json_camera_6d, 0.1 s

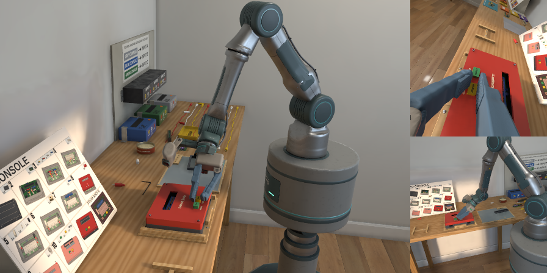R -29 181 1220, -21 85 -48, -98 -16 13, 14. Base. Camera 660, 4 -94 -35
{"arm": {"position": [-0.029, 0.181, 1.220], "rotation": [-0.027, -0.498, -0.866, -0.978, -0.165, 0.125], "gripper": 0.014}, "base": [0.000, 0.000, 0.000]}

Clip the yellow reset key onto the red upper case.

{"arm": {"position": [-0.028, 0.181, 1.220], "rotation": [-0.022, -0.500, -0.866, -0.978, -0.169, 0.122], "gripper": 0.029}, "base": [0.000, 0.000, 0.000]}
